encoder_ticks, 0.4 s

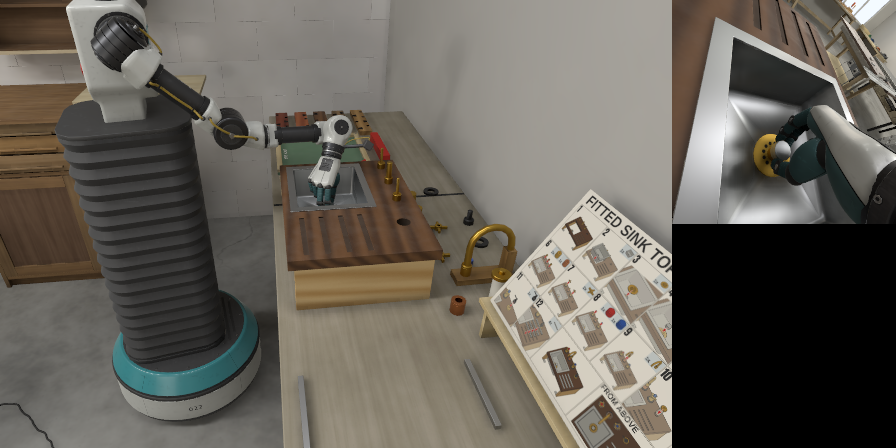R joints 40 -1 47 -30 -110 126, 493 -317 88, 0 0 -100, -64 -76 0, 22, tips 14 28 124, 24 65 125, 6 65 125, -10 42 56, -22 42 51. Torso joints 445. Base. Camera 136 -1468 786, 26 80 -54, 95 -31 1
2497,2037,2587,1706,793,3486,22,14,28,124,24,65,125,6,65,125,-10,42,56,-22,42,51,445,0,0,2048

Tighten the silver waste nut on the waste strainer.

2503,2037,2583,1710,786,3485,7,17,47,119,22,55,122,6,55,122,-10,42,57,-21,41,52,445,0,0,2048
